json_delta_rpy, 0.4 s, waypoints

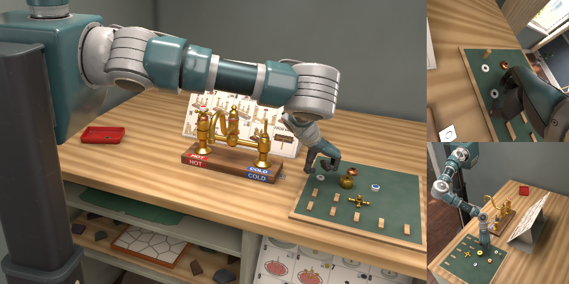R 463 -558 887, -1 0 -100, 51 -86 -1, 20, tips 16 22 106, 17 71 107, 6 44 74, -10 40 66, -21 39 60. Base. Camera -636 -498 1512, 87 22 -45, 25 -97 2

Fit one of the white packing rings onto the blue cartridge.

{"arm": {"position": {"x": -0.4, "y": -2.9, "z": -4.1}, "thumb": {"thumb_x": 0.1, "thumb_y": 0.1, "thumb_z": -0.4}, "index": {"index_x": -0.3, "index_y": -0.7, "index_z": 0.0}, "middle": {"middle_x": 0.0, "middle_y": 0.0, "middle_z": 0.1}, "ring": {"ring_x": -0.4, "ring_y": 0.1, "ring_z": -0.6}, "little": {"little_x": 0.8, "little_y": -0.3, "little_z": -0.3}}, "base": {"forward": -0.1, "left": 0.0, "turn_left": 0.0}}
